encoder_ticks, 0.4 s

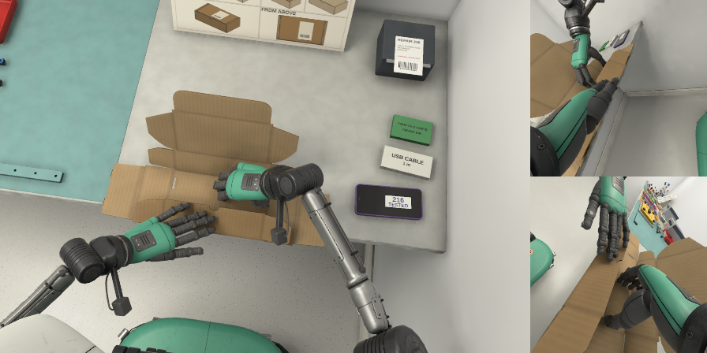R joints 32 32 -42 91 69 -67 -58, 460 -78 818, 10 0 -100, 6 100 0, 70, tips 15 5 125, 20 91 126, 4 89 125, -13 90 122, -28 90 109. L joints -10 31 -26 123 36 -51 -19, 330 55 798, 7 -14 -99, -62 77 -16, 30, tips 55 -104 75, 27 -143 97, 4 -154 101, -13 -146 97, -41 -125 80. Torso joints 307. Base. Camera 148 -140 1829, 34 2 -94, 14 -99 3
2418,2409,1570,3085,2834,1283,1392,70,15,5,125,20,91,126,4,89,125,-13,90,122,-28,90,109,1937,2399,1752,3443,2454,1464,1835,30,55,-104,75,27,-143,97,4,-154,101,-13,-146,97,-41,-125,80,307,0,0,2048

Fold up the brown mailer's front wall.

2417,2401,1564,3059,2840,1284,1366,70,14,5,125,24,92,126,4,90,125,-13,91,122,-28,92,108,1967,2377,1733,3403,2414,1439,1843,30,55,-104,75,27,-143,97,4,-154,102,-20,-149,89,-40,-123,85,306,0,0,2048
